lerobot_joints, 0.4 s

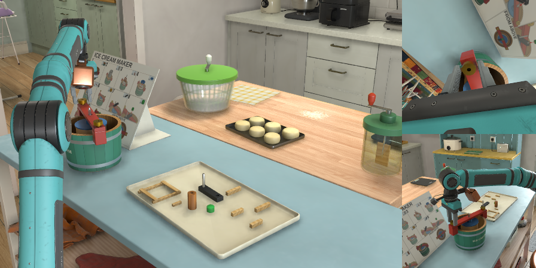R joints -40 26 57 0 97 163, 706 544 180, 0 0 -100, 84 -55 0, 37. Camera -324 -693 691, 75 54 -38, 58 -81 -1
{"j1.pos": -40.2, "j2.pos": 26.0, "j3.pos": 56.6, "j4.pos": -0.2, "j5.pos": 97.1, "j6.pos": 163.4, "grip.pos": 34}

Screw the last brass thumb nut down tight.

{"j1.pos": -40.2, "j2.pos": 26.0, "j3.pos": 56.7, "j4.pos": -0.2, "j5.pos": 97.1, "j6.pos": 158.7, "grip.pos": 39}
